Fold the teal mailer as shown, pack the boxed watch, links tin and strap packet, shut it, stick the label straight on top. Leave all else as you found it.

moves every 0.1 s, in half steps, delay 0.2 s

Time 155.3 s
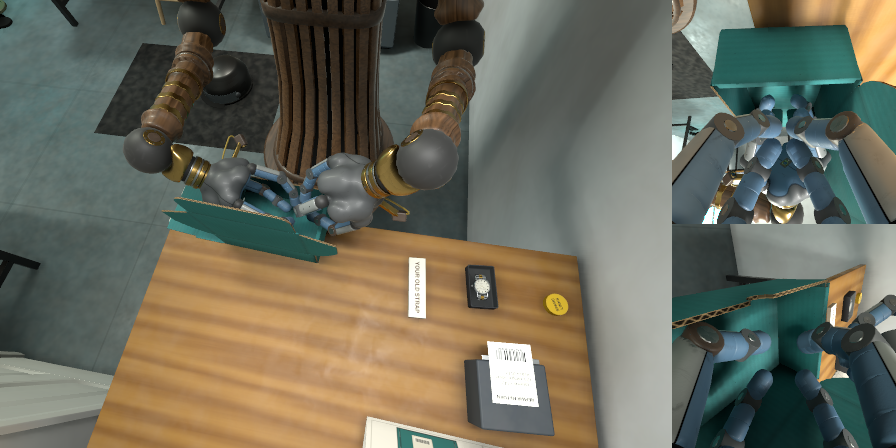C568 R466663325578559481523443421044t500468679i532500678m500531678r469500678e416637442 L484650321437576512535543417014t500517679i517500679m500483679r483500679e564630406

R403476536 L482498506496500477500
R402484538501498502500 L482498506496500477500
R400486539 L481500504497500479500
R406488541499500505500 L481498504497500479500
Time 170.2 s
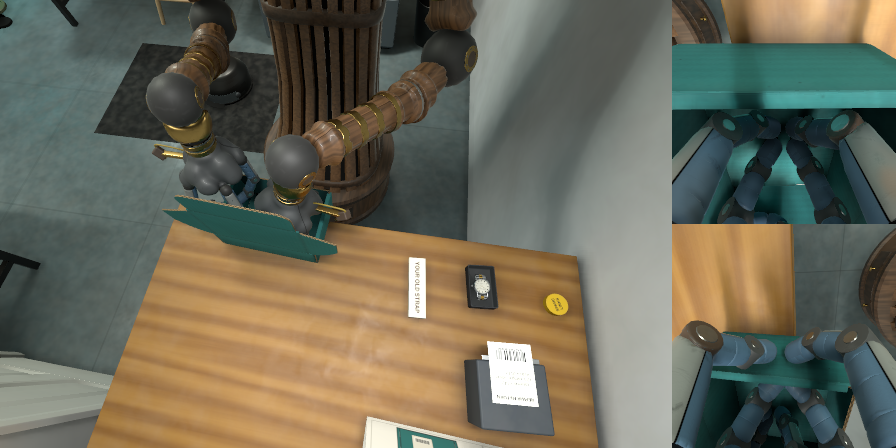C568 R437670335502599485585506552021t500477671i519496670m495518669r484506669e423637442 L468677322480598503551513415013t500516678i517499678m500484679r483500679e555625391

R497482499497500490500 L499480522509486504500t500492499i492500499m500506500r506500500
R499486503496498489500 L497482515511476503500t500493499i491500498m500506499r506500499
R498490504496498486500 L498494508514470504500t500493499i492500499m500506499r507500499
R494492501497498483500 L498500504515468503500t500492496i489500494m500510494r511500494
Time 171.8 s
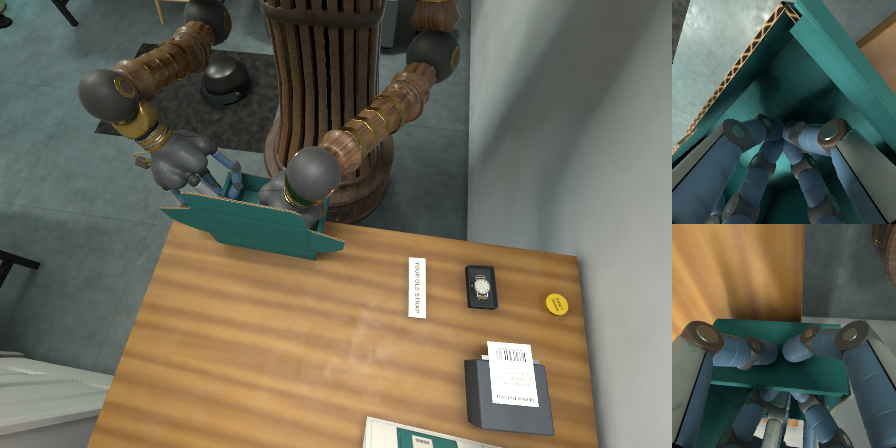C568 R435663334541588478579478558021t500478670i520493668m495519670r482506672e419638446 L465673326464592516591539487001t500510679i512500680m501489680r489499680e549630399

R497498502495498480500 L496504505515468503500t500474482i462500470m500538470r538500470
R497498502495498480500t500503499i491508497m505490493r514494490 L496504505515468503500i462500471
R497496502493498481500 L496502505514468504500m499538471r538501471
R495498503493498481500i493510498r515493489 L498502504514466504500
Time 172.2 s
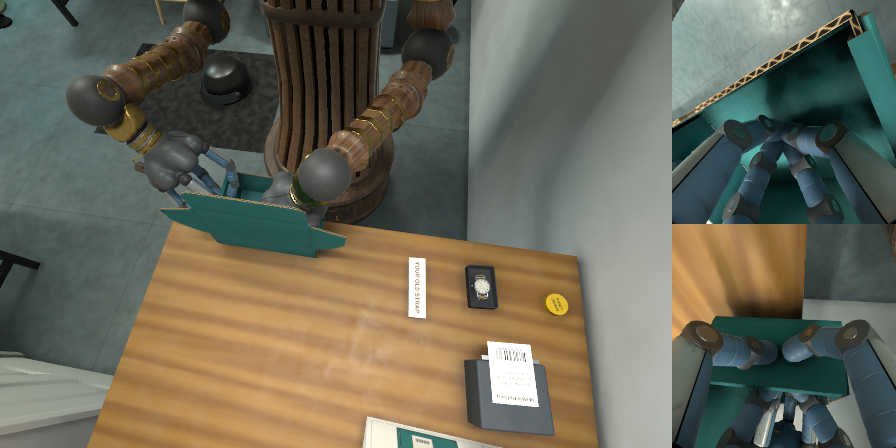C568 R434663334552582476575470559022t500477670i520492668m495519671r481506672e418638447 L464674327457589516590541515000t500508678i511500679m501491679r491499679e548632403

R495498503495496480500i495510499m506489492r516493488 L495504503514466504500t500474483i461500471
R497498502494496478500i496511500m506488491r517492487 L489504504514470508500
R497498502494498478500t500508498i490509498m506482490r522492486 L478508506515474514500
R498498504494496478500 L466510508514484524500r539501471
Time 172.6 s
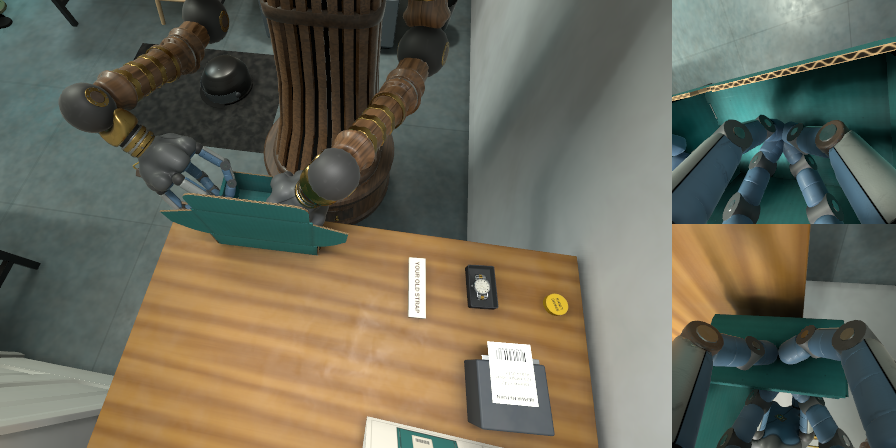C568 R434663334561575475570464562023t500478670i516491666m494520672r480508673e417639448 L463674327451586514582540542000t500508678i511500680m501491679r491499679e546633408

R498498504494496478500 L454512513512494532500
R499498503493496476500m506482488 L448516514511498535500
R501496502493496476500 L447518512510500533500
L453518511506502527500
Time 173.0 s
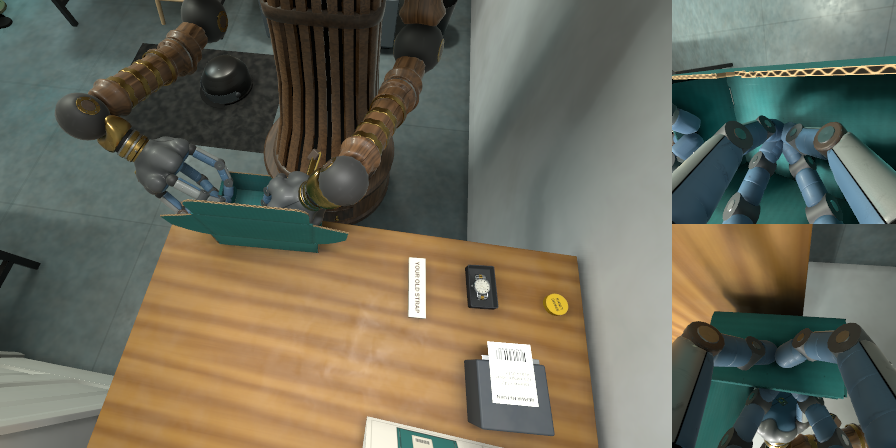C568 R433664334569567474565458563023t500478671i512490664m494521674r478509676e416639449 L456674328436575515568547556000t500507679i511500680m502490680r491498680e544635412

R505490501495496487500 L462520510505502516500
L474518511r538503470
hold
hold
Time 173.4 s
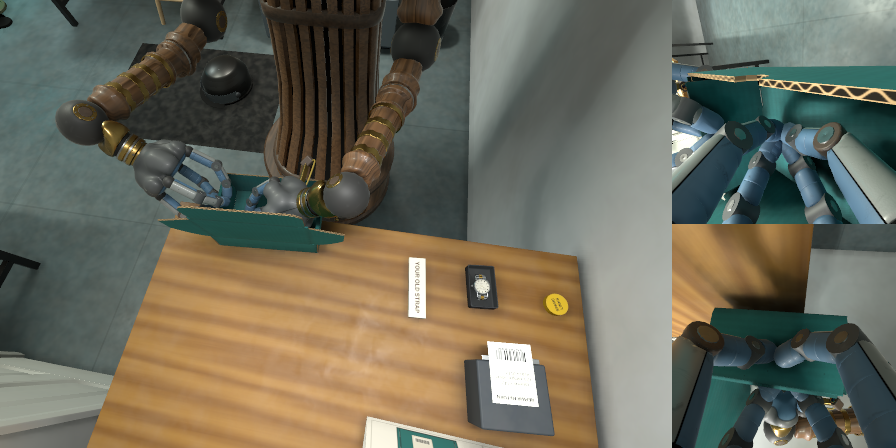C568 R432664334573562473562455564024t500477672i511489665m496520674r480509675e416639450 L447675329423561517558556559000t500507678i511499680m502490680r491497680e543635413

R502498503t500510496i491509497m503481488r518494489 L499502503
Rm501486492r516496490
Rt500508497
Ri492507497
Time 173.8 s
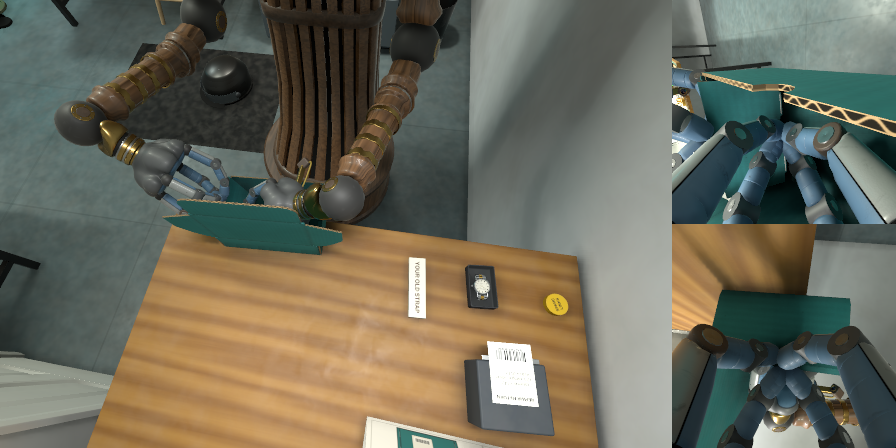C568 R433663334576559473560454565014t500481671i511493666m499515670r488504670e416639449 L446677330423561518558556559000t500507679i511500680m501490680r491498680e543635413

Rt500506497i494507498m501488492r513495490
R503500501500498500500t500504498i497504499m501490494r511496492 L501498502498498501500
R502500499501494502500t500495502i508503505m501502500r498496499 L501498502498496501500t500477484i464501473m499536473r536501473
R501500497501492502500t500484506i522503510m501517506r480496505 L500500500500494500500t500483488i472500480m500528480r528501480
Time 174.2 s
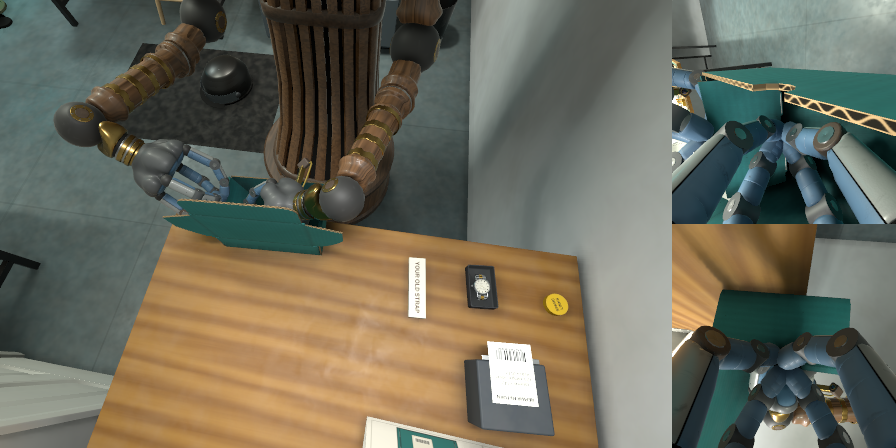C568 R433663334576559473559453566013t500482671i510494667m499515671r488505671e416639449 L446677330423561519558556559000t500507679i511500680m501491680r491498680e543635413

R501500497501494502500t500479507i528503512m501524508r473496507 L500500500500494500500t500489493i481500488m500519488r519500488
R501500497501494502500i528504510m501522507r475498507 L500498500500494500500t500495496i490500494m500510494r510500494
R501498497499494503500i521505506m501512504r487499504 L499498503500492500500t500497497i494500496m500506496r506500496
R500498496499494503500i510505503m500504501 L499498503500492500500t500497497
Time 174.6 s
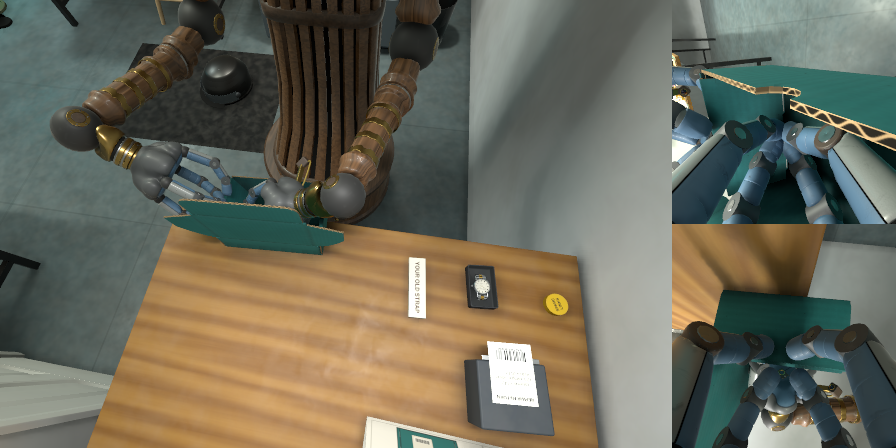C568 R433663333577560477557453568039t500469677i527496675m499528675r474501675e415638446 L446677330422560515556556561000t500508679i511500680m502490680r490499680e542636415

R501498497499494503500i502503500 L499498503500494500500i493501496
R499498498501494502500i496500499 L496498500500496500500m501507496r506500496
Ri494499498 L491498501t500496498
Ri494500498 L486498504i493500496m501506496r506500496
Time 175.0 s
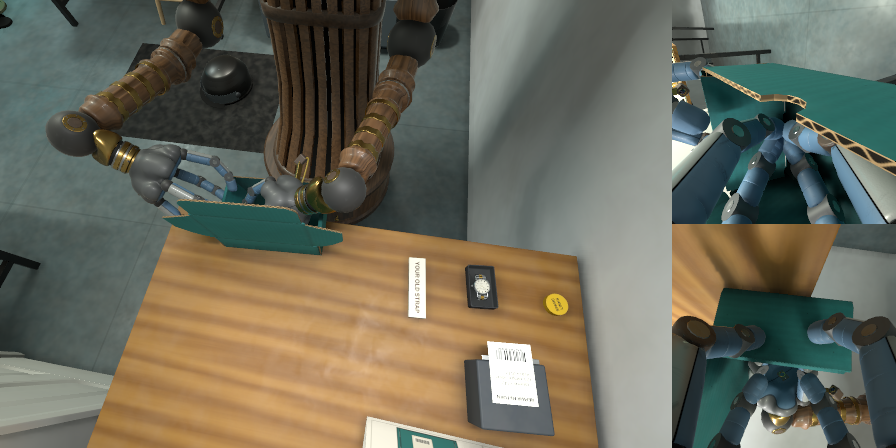C568 R433663332577561480554454571059t500461679i545501680m500539679r461500679e415637443 L446676330421561511552556564001t500510679i513501680m502489680r489499680e541637418

Ri494500499 L485498506
Ri495500499 L487498505t500496498
L486498504i494500497r506501497
R503498501 L486498504t500497498
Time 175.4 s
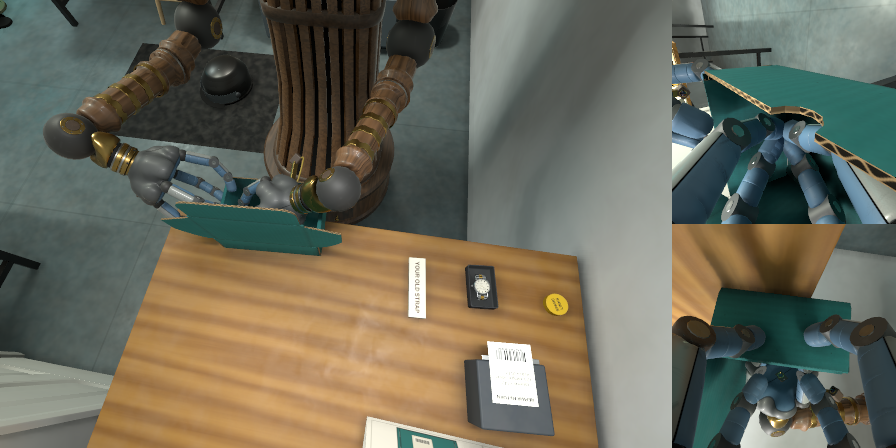C568 R432663332577561482553454571059t500461679i540500679m500539679r461500679e415637441 L443676330421561511552556565001t500510679i512501680m502489679r489499680e541637418

Ri496501499 L484498505i495499497m501506497
Ri496502499 L485498506
L490498506
hold
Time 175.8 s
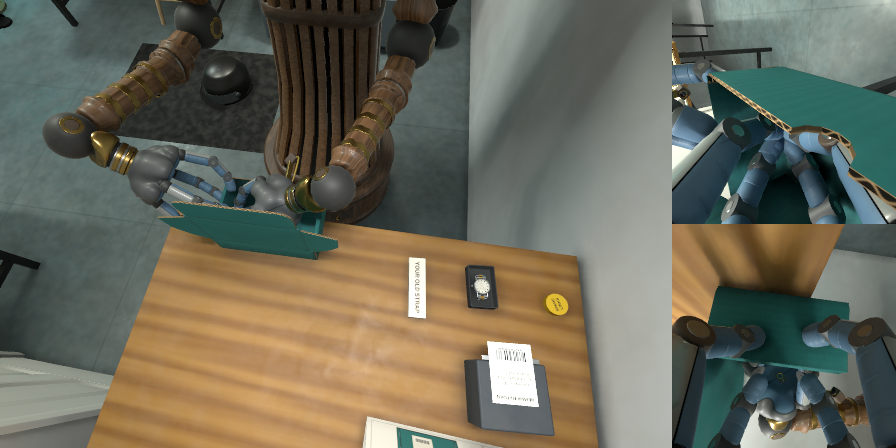C568 R432663332577562482554454571059t500461679i540499679m500539679r461500679e415637441 L440676330421561511552556565002t500511679i512502679m501490679r489500680e541636417

Lt500497498m501505498
Ri496502499 Lt500500499i500498500m501500500r501501499
Rt500500501
hold
L498500504t500500499
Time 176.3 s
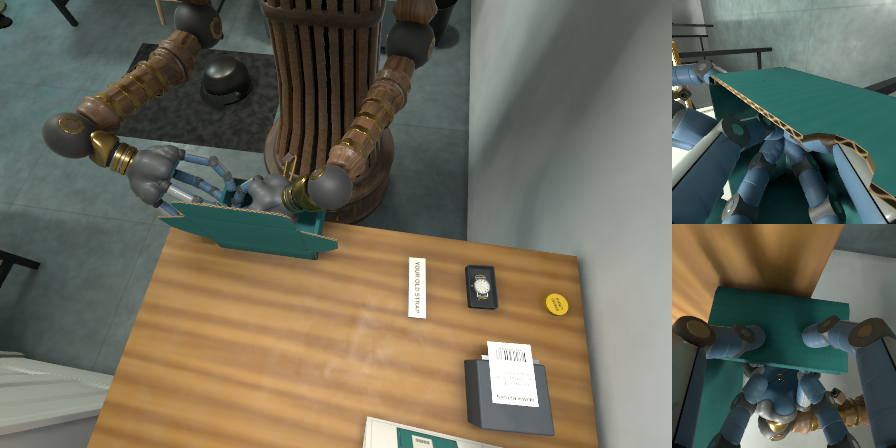C568 R432663332577562482554454571059t500461679i539499679m500539679r461500679e415637441 L439676330421561511552556564002t500512679i512502679m501490679r488500680e541636417

Ri497503499
L497500502t500501500
R504498500 L494502501t500503499i501498498m501500498r500500498
R504500500499502498500 L494502501t500502498i500497497m501501497r501500497
R503500498t500501499 L494502501501502502500i500497498
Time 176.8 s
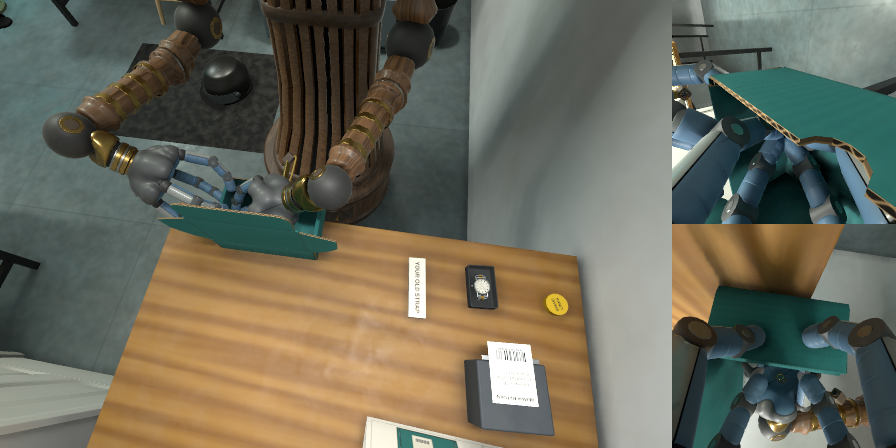C568 R432663332576562481554455571059t500461679i539499679m500539679r461500679e415637441 L439676330421561511552556564004t500513678i512502679m501490679r488500679e541636416

R503498498500502500500 L494502501t500494497i490497495m501509494r510500494
R503498498500502500500 L495502499500502500500t500485492i478497486m500522485r523500485e508494482
R504498500499502498500 L496504500t500478487i468497477m500532477r533500476
L498506501i469497477
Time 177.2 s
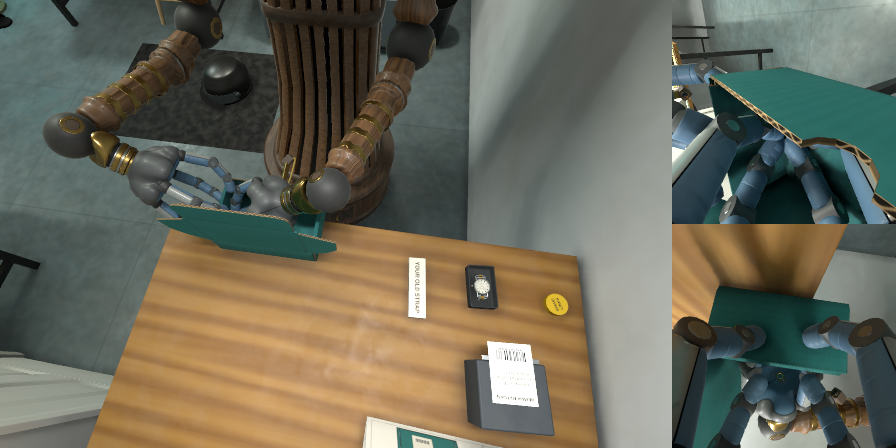C568 R432663332576562481555455570058t500461679i539500679m500539679r461500679e415637442 L439676329421560511552556564004t500514676i512502677m501490676r489500677e541636415

L498508504t500480487
Ri497503500 L498512504i469498477m499531477r531500477
Li468498477
hold
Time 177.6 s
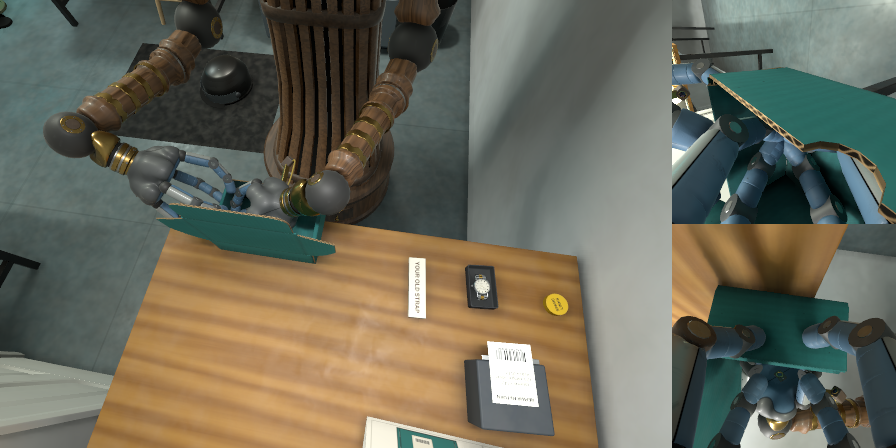C568 R432663331576562480555455570058t500461679i539500679m500539679r461500679e415637442 L438677329421560512553556564000t500511675i511502676m502492676r491500676e542636414

Ri497504499 L496510505t500480488
Lt500480487i467498476r531500476
Ri498504499 Lt500480487m498533476
Lt500480487r532501476
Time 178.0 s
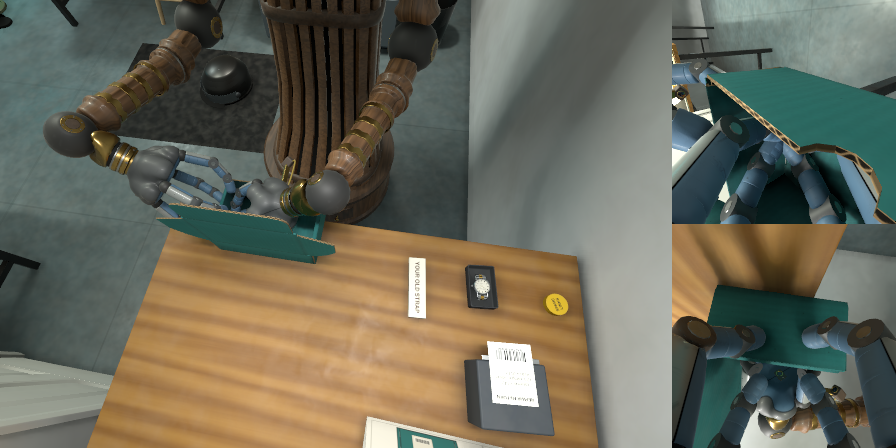C568 R432663332576562480555455570058t500461679i538500679m500539679r461500679e415637442 L438677329421561511553557563000t500510676i511502677m502492677r492500677e542635414

hold
R500492500t500504500i495501500m500496500r505500500
R494478501500502500500t500509500i490501500m500490500r511500500
R493466500502504503500t500511500i488500500m500488500r513500500
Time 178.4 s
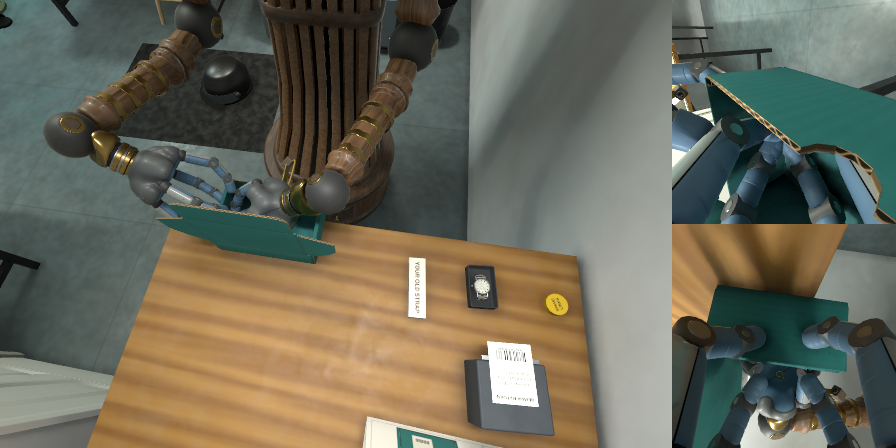C568 R432663331576562480555455570058t500461679i539500679m500539679r461500679e415637442 L438677329421561511553556564000t500510676i511502677m502492677r492499677e542636414

R504464495507506505500t500512500i487500500m500488500r513500500
R519472493511504507500t500512500i487500499m500487499r513500499
R536488491513502506500t500512500i484502498m500487499r514500499
R544504488512500505500t500510500i479505496m500489500r506500499
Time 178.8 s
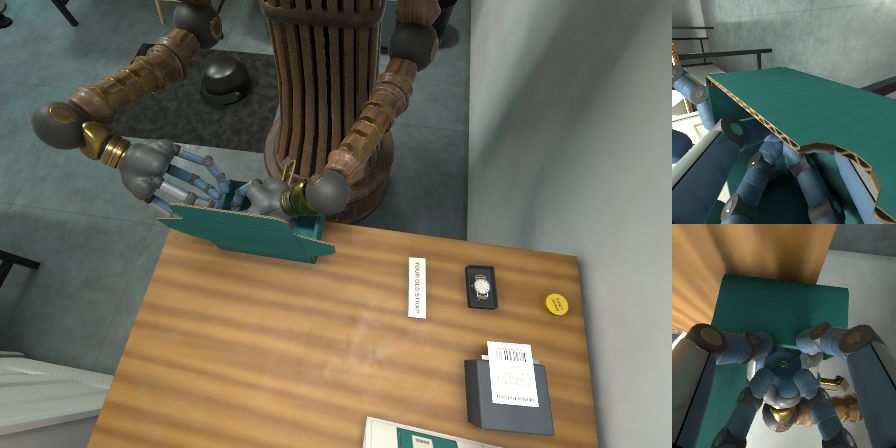C568 R431657331574564479558454568036t500472679i532498681m500528679r472500680e414637440 L438677329421561511553556564000t500510676i511502677m502492677r492499677e542635413

R539518491t500505500i484507496m500495500r506500500 L492510509501502502500
R533528493t500503500m500496500
R530530496t500504497i481511491m500493495r508500496
R530530499m500494496
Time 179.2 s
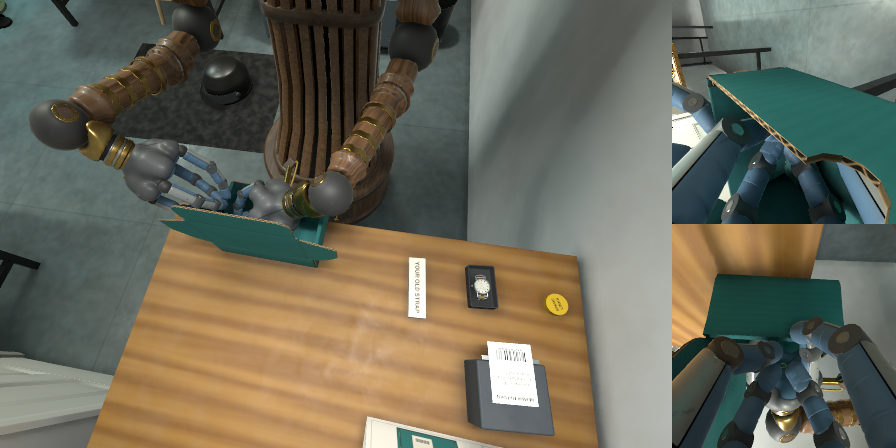C568 R434657330570570485561453563011t500485679i531489683m500516679r483500679e415636436 L440677328421561511553557563000t500510677i510502677m502492677r491500678e542635413

R531534501
R531534501
Rt500494504
R533528504i486514496
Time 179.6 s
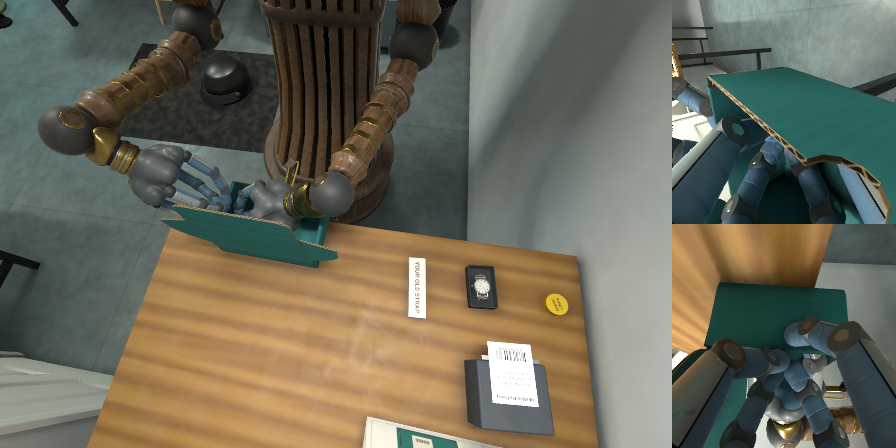C568 R434660329569570484562454563000t500495672i527486679m501512676r487502677e415636437 L440677328421561511553557563000t500510677i510502677m502492677r491500678e542635413

hold
hold
hold
R518518508
